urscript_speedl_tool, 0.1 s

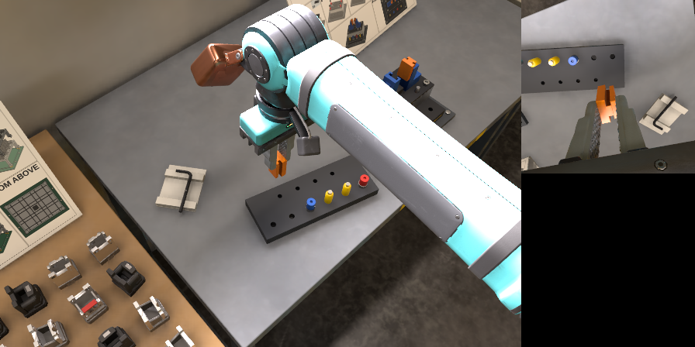R 29 615 428, -1 100 -1, -81 -1 -59, 17. Camera 823, 0 84 54, 100 0 0

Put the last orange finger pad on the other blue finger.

speedl(in_tool([-0.031, -0.228, -0.004, -0.03, -0.01, -0.07]), a=5)
rq_move(254)
